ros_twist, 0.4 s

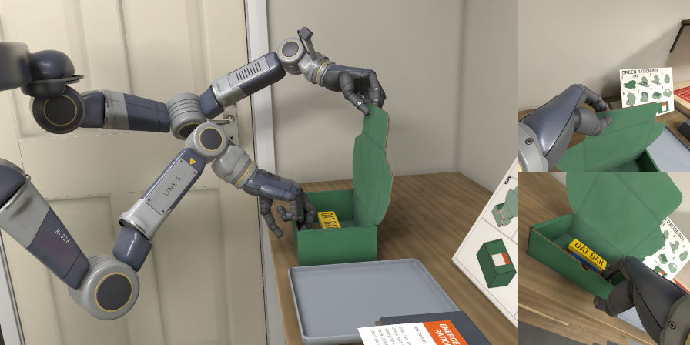R 555 33 878, 17 0 -98, 98 -4 17, 31, tips 15 24 124, 24 70 125, 6 70 125, -10 40 66, -21 39 60. L 742 135 1086, 12 -71 -69, -98 4 -21, 0, tips 17 -40 123, 23 -54 125, 8 -51 124, -10 -40 60, -21 -40 54. Base. Camera 472 -860 1247, 3 96 -27, 100 -5 -6

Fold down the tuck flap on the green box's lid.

right_twist: {linear: {x: -0.001, y: 0.001, z: 0.001}, angular: {x: 0.00, y: 0.00, z: 0.00}}
right_gripper: {position: 0.031}
right_thumb: {thumb_x: 0.000, thumb_y: 0.000, thumb_z: 0.000}
right_index: {index_x: 0.000, index_y: 0.000, index_z: 0.000}
right_middle: {middle_x: 0.000, middle_y: 0.000, middle_z: 0.000}
right_ring: {ring_x: 0.000, ring_y: 0.000, ring_z: 0.000}
right_little: {little_x: 0.000, little_y: 0.000, little_z: 0.000}
left_twist: {linear: {x: -0.104, y: 0.004, z: 0.001}, angular: {x: -0.01, y: -0.28, z: 0.01}}
left_gripper: {position: 0.000}
left_thumb: {thumb_x: 0.001, thumb_y: -0.010, thumb_z: -0.008}
left_index: {index_x: -0.001, index_y: 0.006, index_z: -0.004}
left_middle: {middle_x: -0.001, middle_y: 0.006, middle_z: -0.004}
left_ring: {ring_x: 0.000, ring_y: -0.001, ring_z: -0.003}
left_little: {little_x: -0.002, little_y: -0.002, little_z: -0.006}
cmd_vel: {linear: {x: 0.000, y: 0.000}, angular: {z: 0.000}}
